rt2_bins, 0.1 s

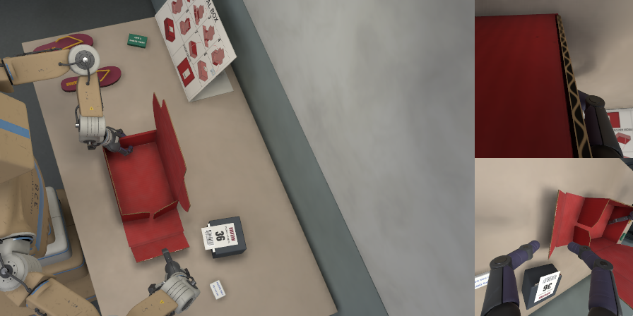R 425 -323 128, 2 54 -84, -11 83 54, 46, tips 0 -32 146, 0 31 146. L 421 145 20, 56 2 -83, -1 100 2, 5, tips 0 14 146, 0 -8 146. Base. Camera 234 -586 1760, 29 30 -91, 93 -32 19

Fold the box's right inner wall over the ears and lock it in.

0 128 126 111 127 130 126 160 128 128 128 128 128 128 128 128 128 128 128 128 255 128 128 128 128 128 128 128 128 128
